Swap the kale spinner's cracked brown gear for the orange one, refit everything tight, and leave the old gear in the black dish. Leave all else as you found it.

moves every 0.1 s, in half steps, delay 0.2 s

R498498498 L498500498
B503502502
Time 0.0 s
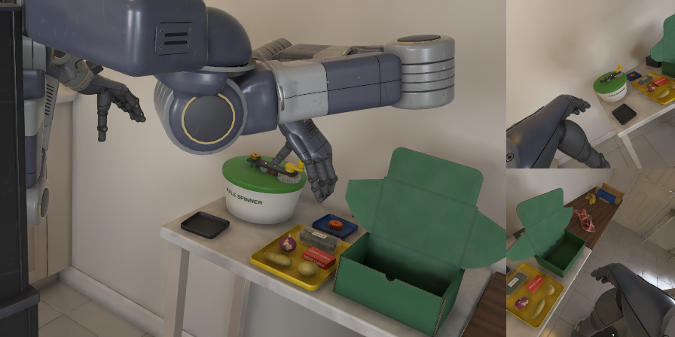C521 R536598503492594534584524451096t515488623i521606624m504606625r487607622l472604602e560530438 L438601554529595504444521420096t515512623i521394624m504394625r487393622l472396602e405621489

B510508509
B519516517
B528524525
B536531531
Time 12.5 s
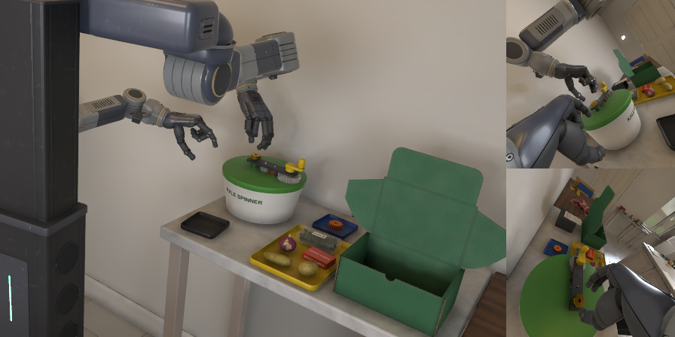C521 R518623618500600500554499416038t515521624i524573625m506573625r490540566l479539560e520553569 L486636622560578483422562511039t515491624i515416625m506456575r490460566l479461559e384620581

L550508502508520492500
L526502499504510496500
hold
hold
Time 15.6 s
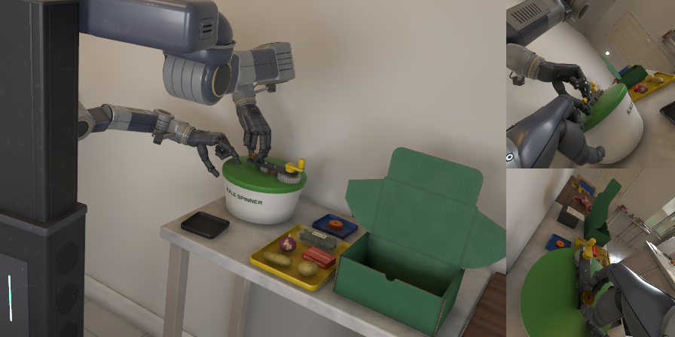C521 R519632618501600500555499416019t515528624i524562625m505561625r490540561l479540555e519559570 L499646623563575478430566525041t515491624i515413625m506456575r490460566l479461559e399612589

Li501514501
Rr500501498l500501498e500514500 Li501515501
Re504526494
Re504532494 Li501515500
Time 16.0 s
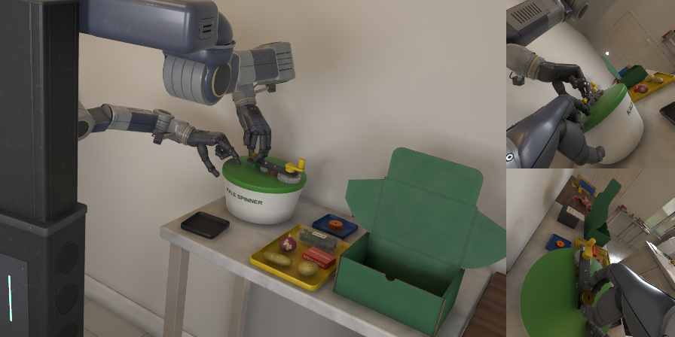C521 R519632618501600500555499416019t515528624i525562625m506561625r490541558l479540553e519560570 L499646623563575478430566525041t515491624i515414626m506456575r490460566l479461559e398613589

Rr500501499l500501499e500530498
R500500498500470500500 Li501515499
R500500498500428500500 Li501516499
R502500500500406500500r499501499 Li502516499
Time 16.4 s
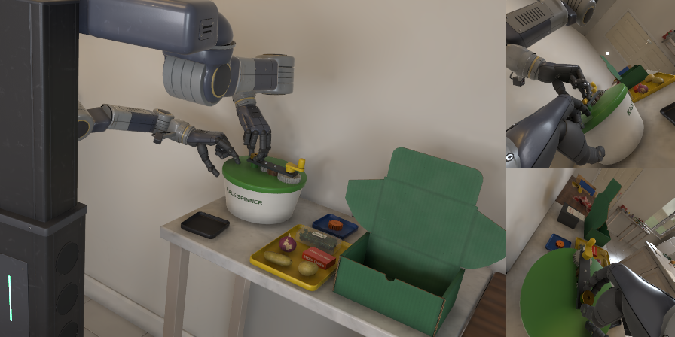C521 R519632618500600499562499422019t516528624i525562625m505561625r490542557l478541551e522564568 L499646623563575478430566525041t515491624i515414626m506456575r490460566l479461559e398612589

R502500500500400500500
R500500500500398500500e554466456
R500500498500398502500
R500500498498400502500 Li501516499
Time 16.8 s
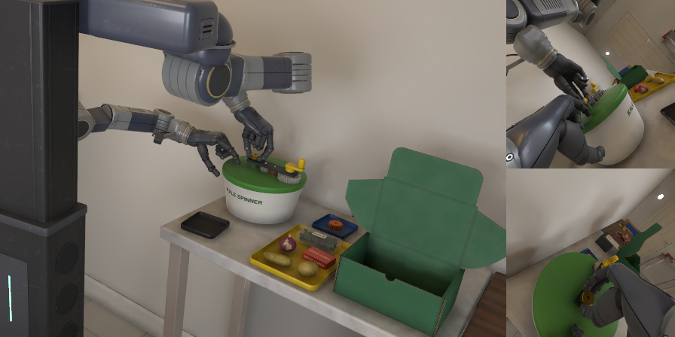C521 R519632618501600500599499485019t516528624i525562626m505561625r490542556l478542551e532559560 L499646623563575478430567525040t515491624i515415625m506456575r490460566l479461559e399613589

R498500500500400500500
R498500498500398500500e553474426
R498500498500398502500e547470424 Le502494504
R498500498498398502500t500525491i497484494r500501500
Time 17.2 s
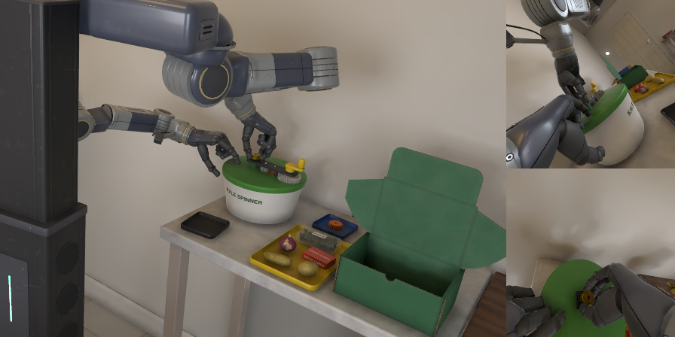C521 R519632618501600500581499558019t517528624i525562626m505561625r490542556l478542551e544553546 L499646623563575478430566525040t515491624i515415625m506456575r490460566l479461559e398613589

R496500498498400502500e529470435
R496500496500416502500
R496500496500438502500e505472478
R496500496500450502500
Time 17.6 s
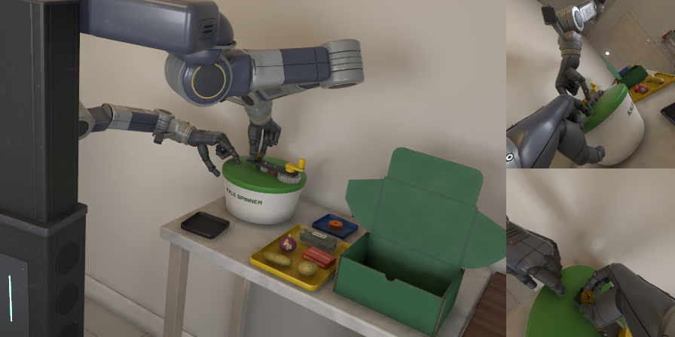C521 R519632618501600500522500597019t516529624i525563626m505562625r490543556l478542551e551547532 L499646623563575478430566525040t515491624i515415625m506456575r490460566l479461559e398612590

R498502496498454502500t500523492m500487494 Li501516499
R498500496498456502500
R498500496500458500500 Li501517499
R498500498500458500500e517568473
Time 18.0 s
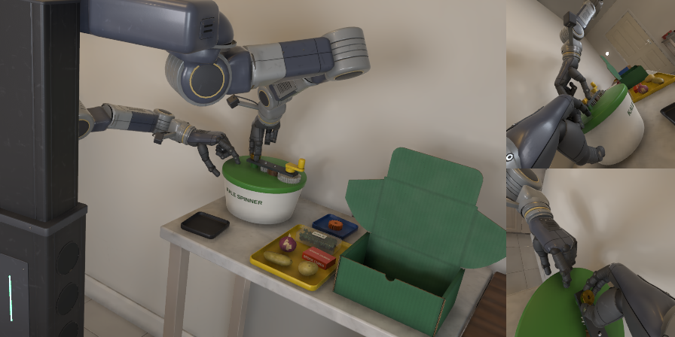C521 R519632618501600500486500599019t515529624i525563626m505562626r490543556l478542551e551542530 L499646623563575478430566526040t515491624i515415625m506456575r490460566l479461559e398612590

R498500496498458502500e517594471
R500500496496458502500e507600478
R500500498496446502500e494608494
R500500496496428502500e481600517
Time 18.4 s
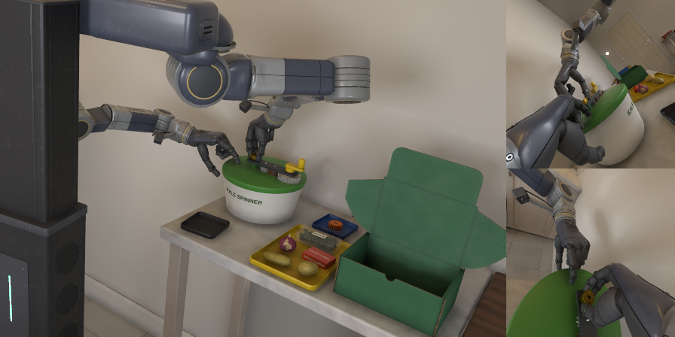C521 R519632618501600501455500589019t515529624i525562626m505562626r490543556l478542551e554559524 L499646623563575478430566525040t515491624i515415625m506456575r490460566l479461559e398612590

R500500496498416502500
R500500496496408502500 Li502518499
R500500496496400502500e458502594
R500500496496398502500
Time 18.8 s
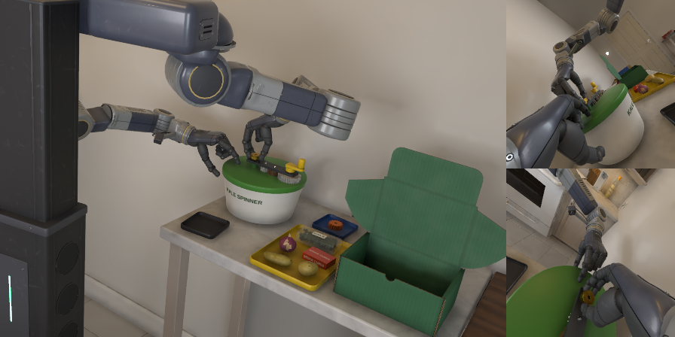C521 R519632618501600501412501548019t515529624i525562626m506562625r490543556l478542551e549573532 L499646623563575478430566525040t515491624i515415625m506456575r490460566l479461559e398612590

R500500496498408502500t501516495i497489496m500491496
R500498496498444500500t500504499i499497499m500498499e461482564
R500498496496490500500t500499500i500501500m500501500
R502500496498544500500t500498500i501502500m500502500 Li501519499
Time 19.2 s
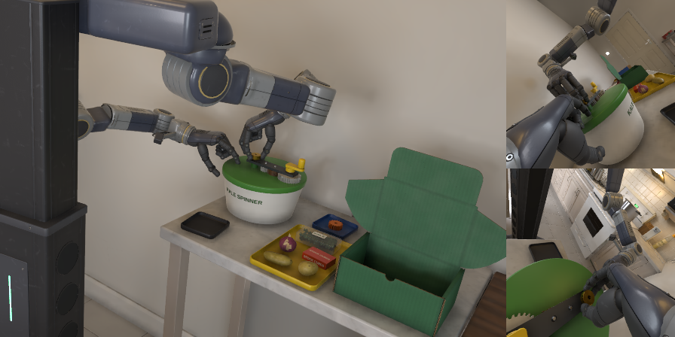C521 R519632618501600501401501487020t515528624i525563626m505562625r490543556l478542551e540571550 L499646623563575478430566525040t515491624i515415625m506456575r490460566l479461559e398612590

R500500496498584500500t500497500i500503500m500503500
R500500496498602502500t500495500i500506500m500506500r500500501l500500501e548514406
R500500498500604502500t500496500i499507499m500506499r500498503l501498503
R498500500500596502500m501506499r500499503l500499503e531488425
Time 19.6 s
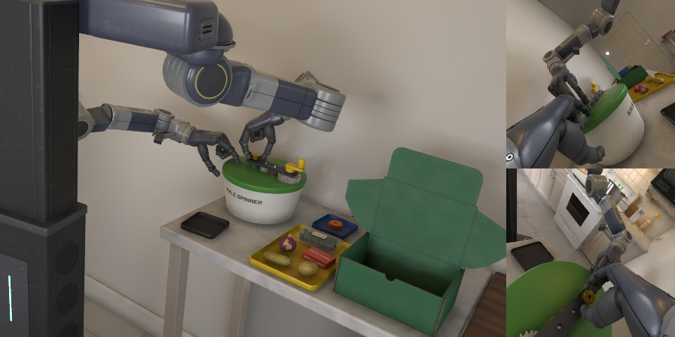C521 R519632618502600500407502537028t515524624i525567626m505568626r490543556l478542551e548573536 L499646622563575478430566525040t515491624i515416625m506456575r490460566l479461559e398612590

R494500502500588502500i499503500m501503500r500498506l501498505e524462451
R496498502502576502500i499500500m501500500e519444469
R496498500502564502500r500500503l500500503
R498500500500558500500m500498500r500500502l500500502e504438506
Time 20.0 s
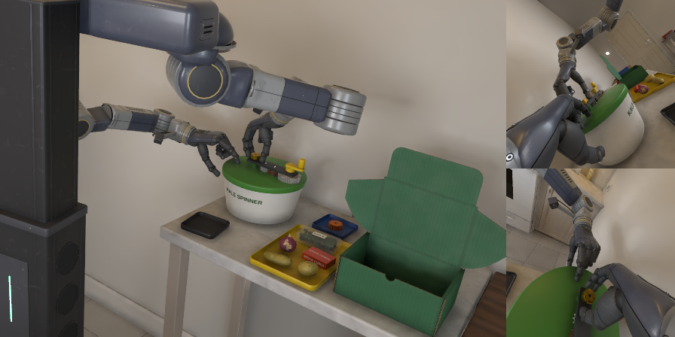C521 R519632618501600500449501586036t515522624i524572625m506573625r490540563l479539557e553565523 L499646622563575478430566525040t515491624i515416625m506456575r490460566l479461559e398612590

R498500500500556500500r500500502e499434516
R496500500500554502500l501500501
R496500502500554502500r500500502l501500501
R500498502500556500500
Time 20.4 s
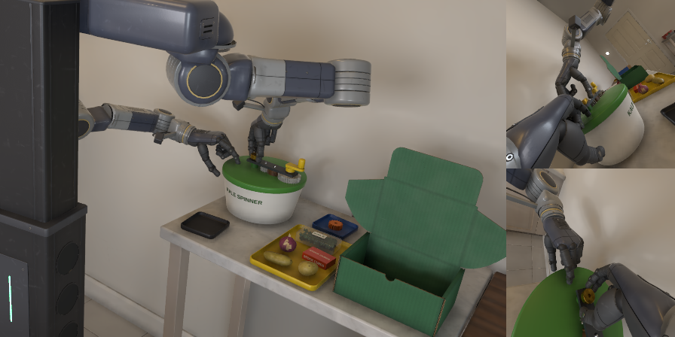C521 R519633617500600499489501599035t515522624i524572625m507571625r490541565l478539559e553553525 L499646623563575478430566525040t515491624i515416625m506456575r490460566l479461559e398612590

R500498500500564500500t500500501i500500501e493520526 Li502518499
R500500502500582500500
R500500502502594498500e475532561
R498498502502600498500
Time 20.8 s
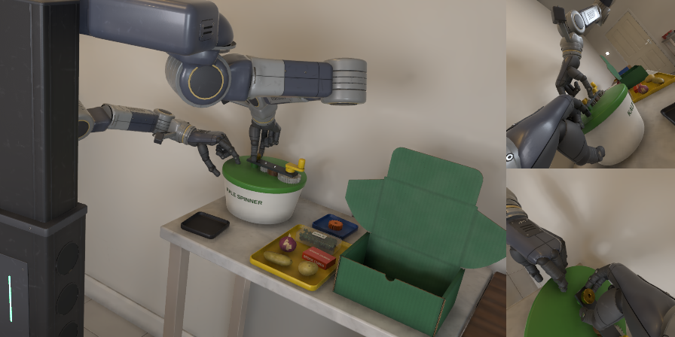C521 R519633617500600499539501592035t515522625i524572626m506571625r490541566l479539560e552558531 L499646623563575478430566525040t515491624i515416625m506456575r490460566l479461559e398613590

R498498502500602500500e452526586
R498502500498604500500
R498500500498604498500e441532578
R498502498498602500500e439528569
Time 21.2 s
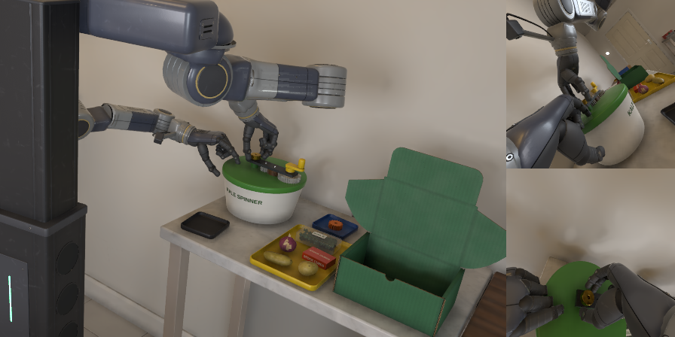C521 R519632618500600500592500540035t515522625i524572626m506571625r490541566l479539560e543564547 L499646623563575478430566525040t515491624i515416625m506456575r490460566l479461559e398612590

R498502498500602500500
R498500498500602500500
R498500498498602500500t500506500i500493500m500495500e438520547
R500502498498602500500e442500544
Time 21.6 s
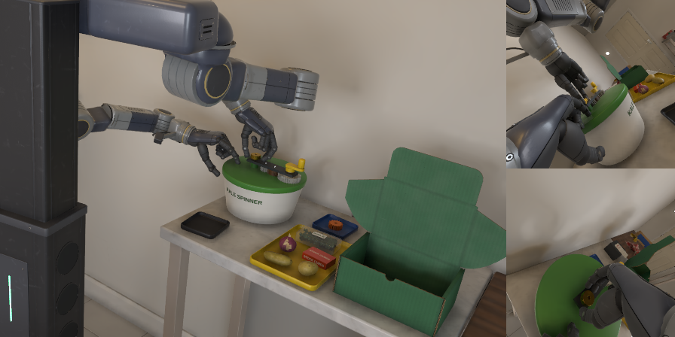C521 R519632618500600500593500464035t515522625i524572626m506571625r490541566l479539560e530571560 L499646623563575478430566525040t515491624i515416625m506456575r490460566l479461559e398612590

R500500500500586500500t500506499i500493499m500495500e454484536
R500498500502552500500t501501499i500493499m500495500
R502498498502520500500i500498500m500495500e492490510
R500500498500504500500t501500500m500495500
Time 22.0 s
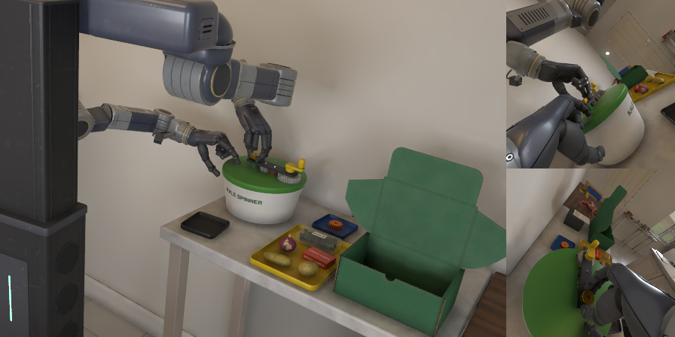C521 R519632618500600500556500417023t514527624i524564626m506565625r490541566l479539560e521570567 L499646623563575478430566525040t515491624i515415625m506456575r490460566l479461559e398612590

Rt501509499i499496499m500498499r500500499l500500499
Rt502519495i498492497m499495497r500500497l500500497
R500500500t502521494i498490497m499493496
Ri498489496m499491496r500500497l501500497 Li501519499
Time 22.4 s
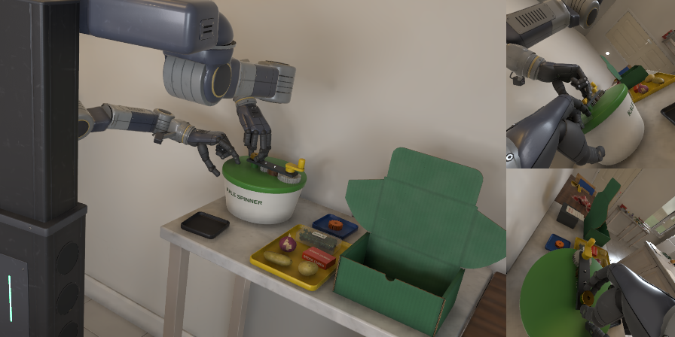C521 R519632618500600500554500416021t514527624i524563626m506563625r490541565l479539558e520569568 L499646623563575478430566525040t515491624i515415625m506456575r490460566l479461559e398612590

Rr500500497
R502500496r500500497l501501498
Ri498489497r500500497l500501498
Rt503521494l500500498
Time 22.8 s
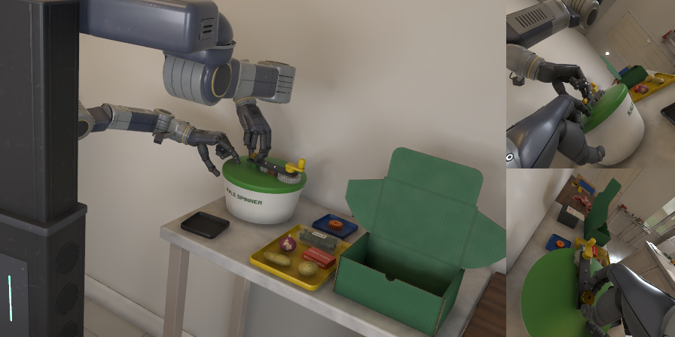C521 R519632618500600500555500416020t514528624i524563625m505562625r490540561l479539555e521569568 L499646623563575478430566525040t515491624i515415626m506456575r490460566l479461559e398612590

Rt503524492i498488496m500491496r500501497l500500498
Rt503526491i498486496m500489496l500501498
R500500498500498500500m500490496r500501498
R502500498500466500500t503523493i498488497m500491497r500501498l500501499 Li502519498
R502500498500426500500t502520494i498490496m500492497l500501499
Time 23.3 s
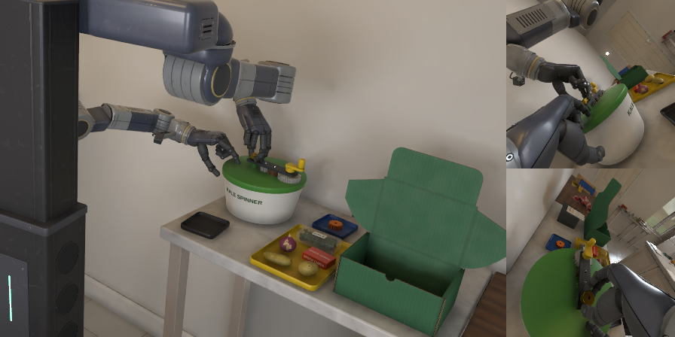C521 R519632618500600500555500416019t514528624i524562626m506562625r490541558l479541552e521569568 L499646623563575478430566525040t515491624i515415626m506456575r490460566l479461559e398612590

R502500498500404500500t502517495i498491497m500494498r499501499e547478470
R502500498500398500500t502518495r499501499
R500500498498398500500t501517495e552472458
R500500500498400500500i499491497
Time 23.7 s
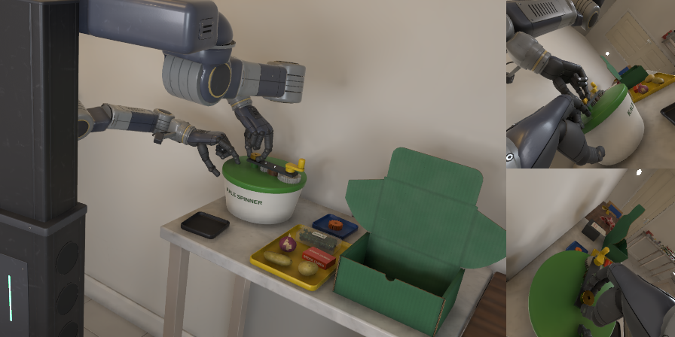C521 R519632618500600500591500459020t515527624i524562626m506562625r490542556l478542551e531565561 L499646623563575478430566525040t515491624i515416625m506456575r490460566l479461559e398612590

R500500500500400500500e557466440
R500500498500398502500t500516496m500495498
R500500498500398502500e553468426
R500500498500398500500
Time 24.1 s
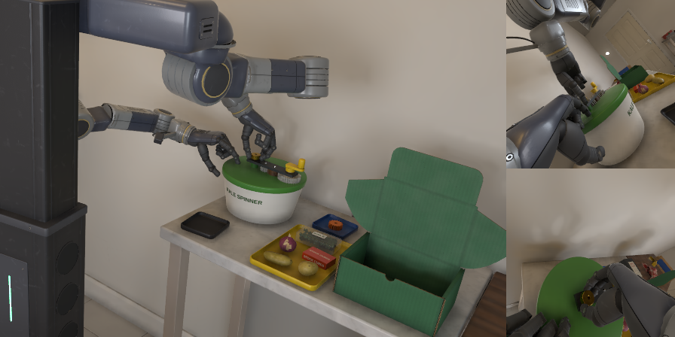C521 R519632618501600500594500534020t515528624i524563626m506562625r490543556l478542551e543558548 L499646623563575478430566525040t515491624i515416625m506456575r490460566l479461559e398612590

R500500498500398500500t499515496e539468424
R500500498500400502500t499514496
R498502498500416502500t498513496e516464455
R500500498500438502500m500493497e503456480 Li501518499
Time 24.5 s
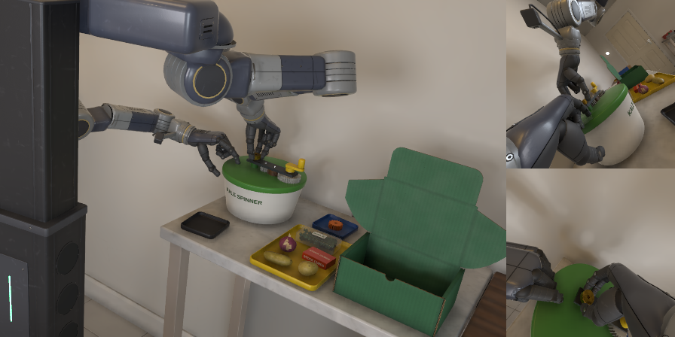C521 R519632618501600499543500590020t515529624i525564626m506563626r490543556l478542551e551551533 L499646623563575478430566525040t515491624i515416625m506456575r490460566l479461559e399611590

R500500498500450502500
R500502498500454502500
R502500498500454500500
R502500500500454500500e511540482
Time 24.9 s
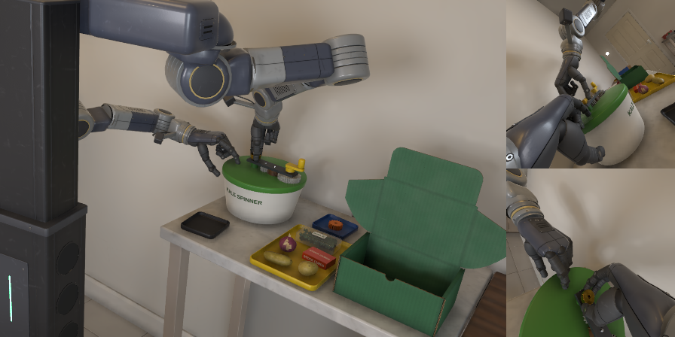C521 R519632618501600500497500600020t513530624i525564626m506564626r490543556l478542551e551543529 L499646623563575478430566525040t515491624i515415625m506456575r490460566l479461559e398612590

R500500500498456502500e515582475
R502500498498456502500e511596472
R502500498500452502500t502512497m500491497e501592488
R500500500500436500500e488598505 Li502519499
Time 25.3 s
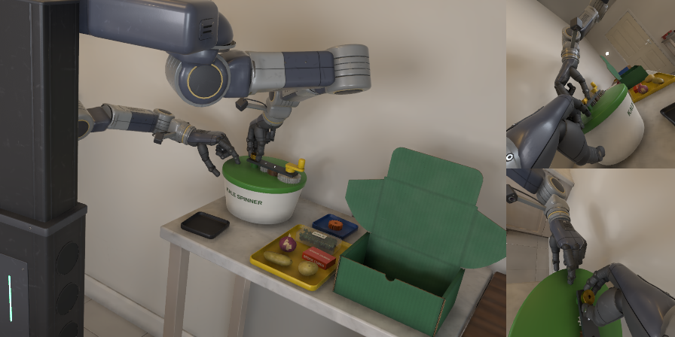C521 R519632618501600500463501593020t513530624i525564626m506564626r490543556l478542551e554557524 L499646622563575478430566525040t515491624i515415625m506456575r490460566l479461559e398613590

R500500498498422500500
R500500498496412502500
R500500498498404502500
R500500498498398502500e452500598
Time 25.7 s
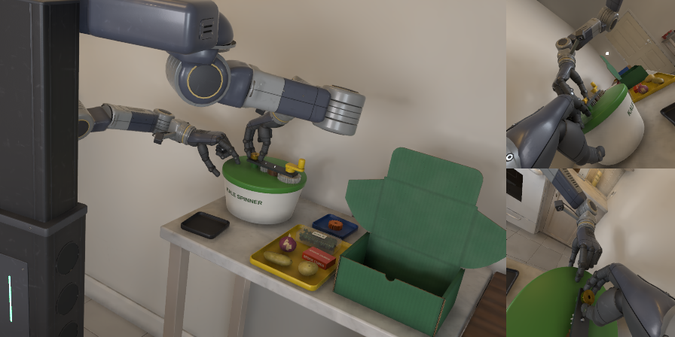C521 R519632618501600500422501563020t514529624i525564626m506564626r490543556l478542551e550572530 L499646623563575478430566525040t515491624i515415625m506456575r490460566l479461559e398612590

R500500496498398500500t501511497i498491497m500493497
R500500498498426500500t501505499i499496499m500497499
R500500498498464500500t501500500i500501500m500501500
R502500496500518500500t500499500i500502500m500502500e513494487 Li501520499
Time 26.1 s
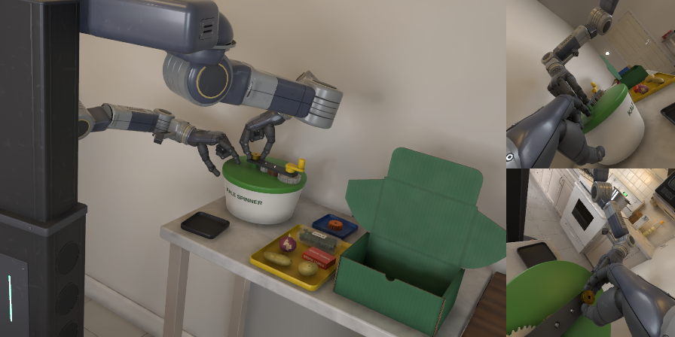C521 R519632618500600500400500494020t513528624i524563625m506563625r490543556l478542551e540571549 L499646623563575478430566525040t515491624i515415625m506456575r490460566l479461559e398612590

R502500496500570498500t500498500i500503500m500503500
R502500498500596500500t500497500i500504500m500504500
R500500500502604500500t501495500i500507500m500505500r500498502l500499501e546508404
R500498502502600500500i500505500m500504499r500498506l500500503
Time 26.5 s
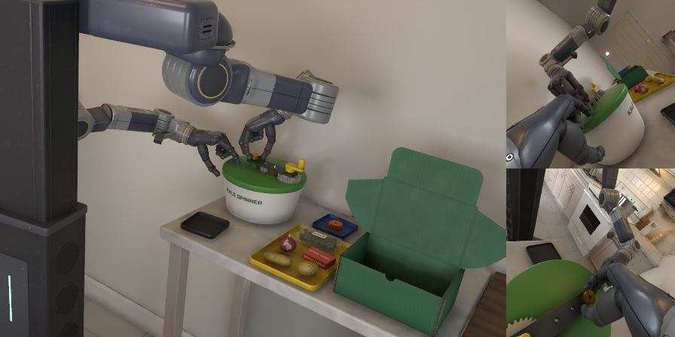C521 R519632617501600499402501518026t513526624i524566626m506568626r490543556l478542551e546572538 L499646622563575478430566525040t515491624i515416626m506456575r490460566l479461559e398612590

R498498504502592502500t501498500i499503500r500500505l500499504e527478435
R496498502502582502500m501501500r500500503l501497504e520456461
R498498500502568500500m501499500r500500502l501498505
R498500500502558500500m500499500r500500502e508440494 Li501518498
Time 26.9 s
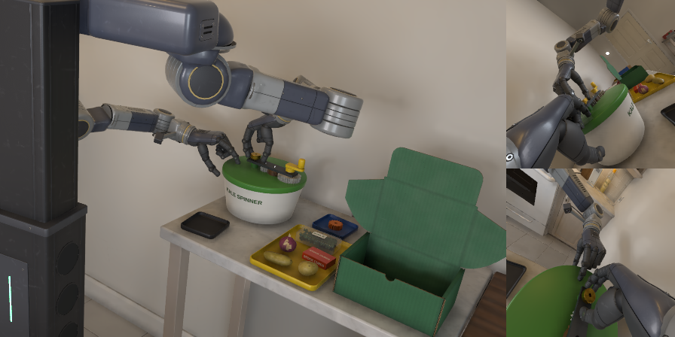C521 R519632617501600499438501579035t514522624i524572626m506573625r490541561l478541555e553567524 L499646622563575478430566525040t515491624i515416626m506456575r490460566l479461559e398612590

R498500500500556500500r500500502
R498498500500554500500r500500502l500500501e495436522 Li502518498
R496498500500554502500r500500502
R496500500500554502500
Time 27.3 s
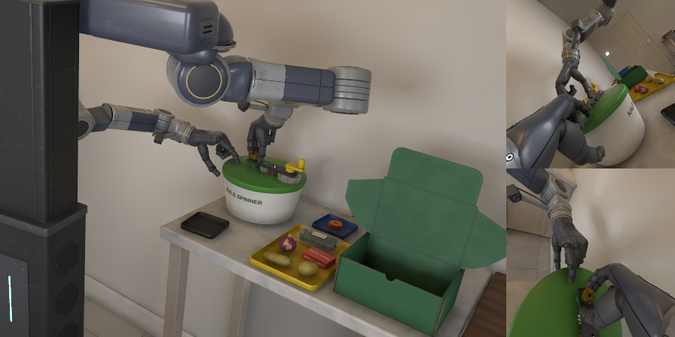C521 R519632617501600499478501598035t514522624i523572626m506572625r490541564l478539559e554553525 L500646622563575478430566526039t515491624i514416625m506456575r490460566l479461559e398612590

R498500502500556500500r500499501
R500500502500568500500r500499501e493528530
R500498502500584500500
R498498502502596498500e471530569
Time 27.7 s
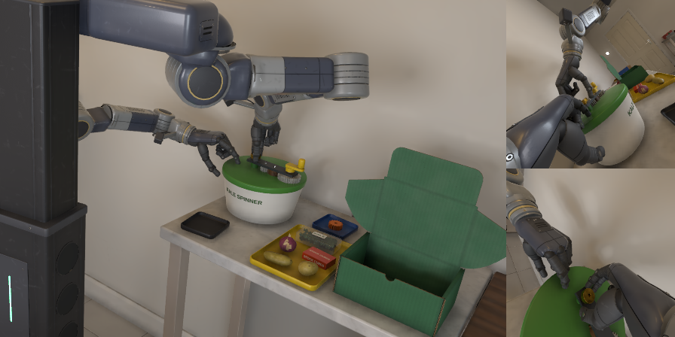C521 R519632617500600499520501598035t514522624i523572626m506572625r490540565l478539559e552555529 L500646622563575478430566525040t515491624i515416625m506456575r490460566l479461559e398613590

R498500502500602498500 Li501517499
R500500500500604500500e452530582
R498502498500604500500
R498500500498602500500e441528576
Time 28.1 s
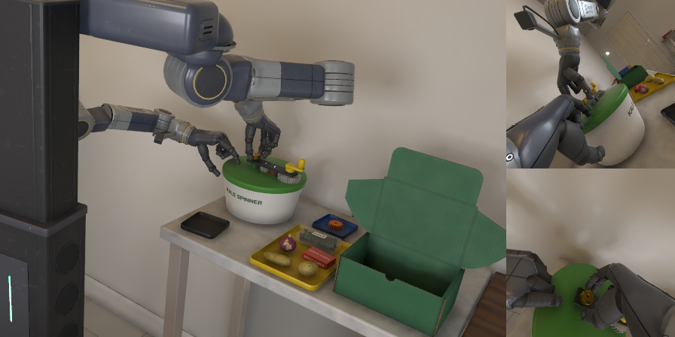C521 R519632618500600500580500560035t514522624i523572626m506572625r490540566l478539559e545562544 L499646622563575478430566525040t515491624i515416625m506456575r490460566l479461559e398612590

R498502498498602500500
R498500498500602500500e439528559 Li502517499
R498502498500602500500t501501500i500498500
R500500500498602500500t501505500i500494500m500495500e440522543
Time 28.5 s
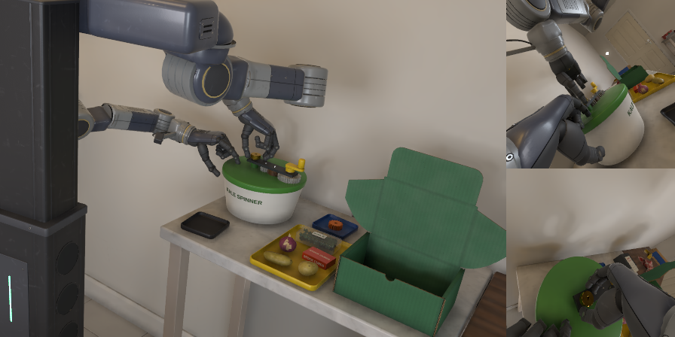C521 R519632617500600500599500487035t514522624i523572626m506572625r490540566l478539559e533568558 L499646622563575478430566526040t515491624i515416625m506456575r490460566l479461559e398612590

R498502498498600500500e442502544
R498500498500576500500t500501500i500494500m500495500e461486532
R502498500502540498500t500499500i500494500m500495500
R504500500500514500500i500494500m500495500
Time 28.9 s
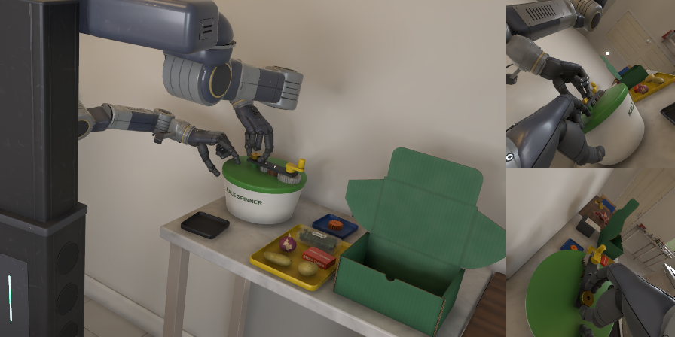C521 R519632617500600499563499423027t515525624i523566626m506567625r490540566l478539559e522569567 L499646623563575478430566525040t515491624i515416625m506456575r490460566l479461559e398612590

Rt500499500i500498500m500495500
R500500498500500500500m500495500
R498500500m500498500
Rt501507499i500495499m500499499
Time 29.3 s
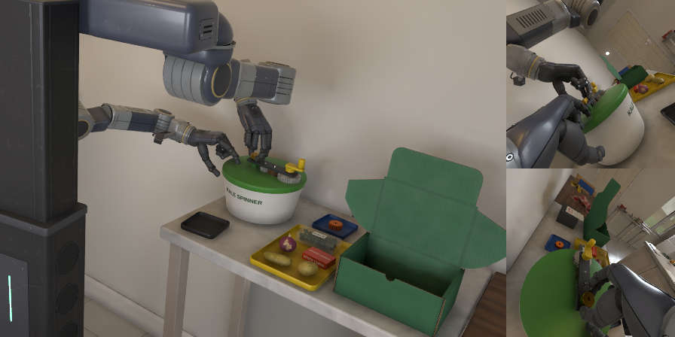C521 R519632617500600499554499416024t515523625i524562626m506562625r490540566l478539559e521569568 L499646623563575478430566525040t515491624i515416625m506456575r490460566l479461559e398612590

R498500500500472500500t501512498i499492498m500496498r500500497l501501498e510492494
R500500500500432500500t501514497i499491497m500494497
R500500500500406500500t500510498i499493498m500495498r500500497l501501497e545476472
R500498498500398502500r500500497
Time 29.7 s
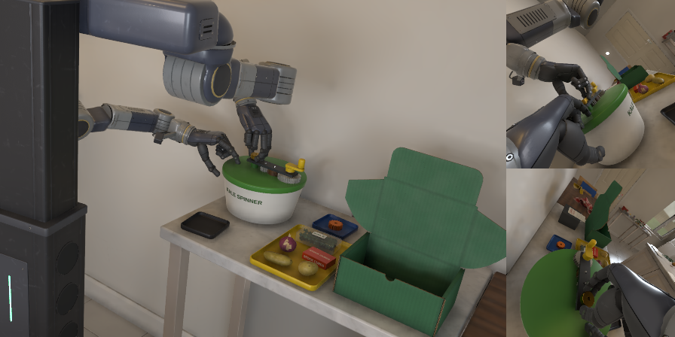C521 R519632617501600500567499425021t516525624i524561626m506561625r490540564l479540558e524568566 L499646623563575478430566525040t515491624i515415625m506456575r490460566l479461559e398612590

R500500498500398502500t500511498i498493498l500500498e554470458 Li501518499
R498500498500400500500t499512497i498492497m500495498r500500497l500500498
R498498498500400500500t499514497i498491497m500494498l500500498e554468444
R498500498500398500500r500501497l500501498
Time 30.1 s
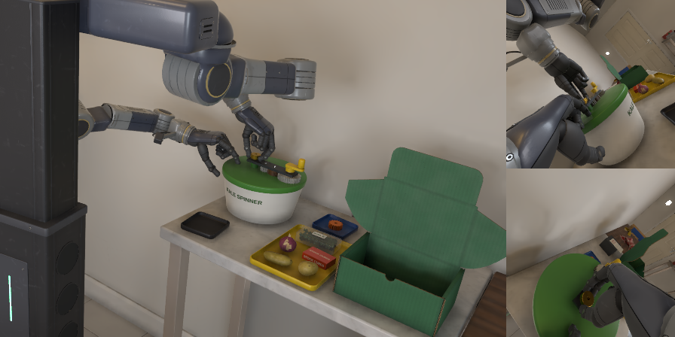C521 R519632618500600500600500492021t516526625i524561626m506561625r490540561l479540555e536561556 L499646623563575478430566525040t515491624i515416625m506456575r490460566l479461559e398612590

R498500498500398500500i498490497l500501498e551468430
R498500496498398500500r500501498l500501498
R498500496498398502500e541470422
R498500496500400502500t498511497m499493497r500501499 Li501518498
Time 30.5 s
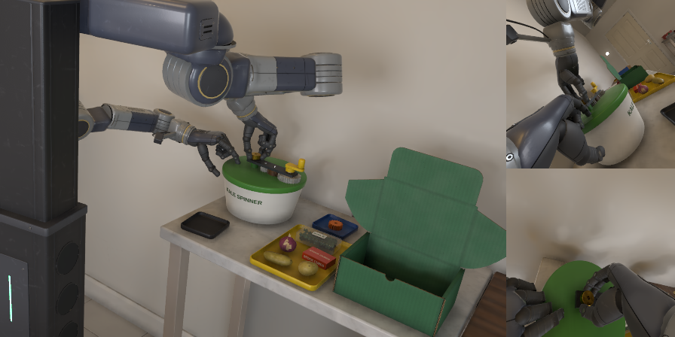C521 R519632618501600500577499564020t517527624i524562626m506562625r490541558l478541552e547554541 L499646623563575478430566526040t515491624i515415625m506456575r490460566l479461559e398612590

R498500496500414502500e518468451
R500500494500434502500e503454478
R500500496500448502500t498510497i498487496r500501499
R500500496498454500500
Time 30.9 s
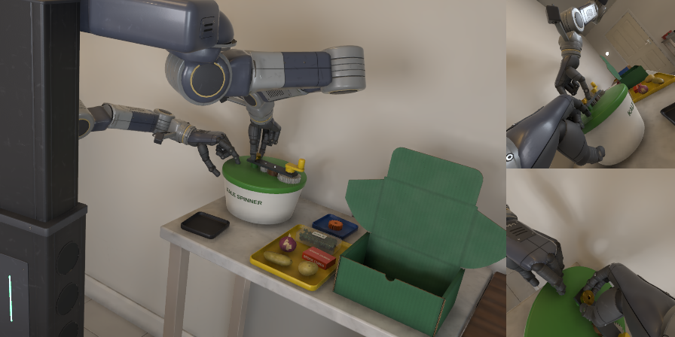C521 R519632618501600500518500598020t516528624i524563626m506563626r490542557l478541551e551546530 L500646622563575478430566526040t515491624i515416625m506456575r490460566l479461559e398612590

R502500496498456500500 Li502518499
R502500496500456500500
R502500496500456502500e517572471
R504500496498456502500e513600473 Li501519499
